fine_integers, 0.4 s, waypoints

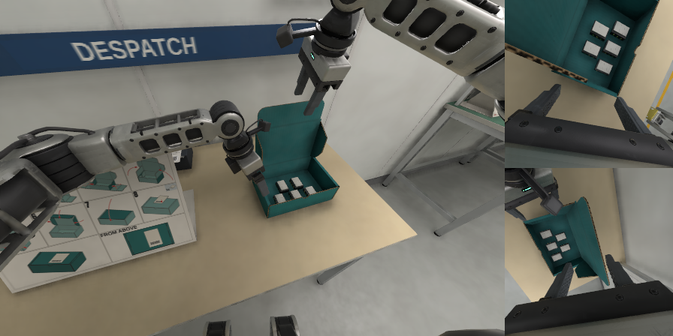R 525 -157 1130, 32 7 -95, 93 17 32, 60. L 438 -32 938, 5 -29 -95, -91 -41 8, 99. Base. Head -3 46. Camera 121 -5 1311, 70 -4 -72, -6 -100 0
52452,-15742,112977,18693,22349,3812,5993,43820,-3198,93769,24446,-15673,2981,9945,0,0,0,-592,7989

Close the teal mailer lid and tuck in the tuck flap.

53154,-15247,113079,17930,22812,4084,5993,45111,-4018,91935,22672,-17661,4425,9944,0,-2,1,-579,7989
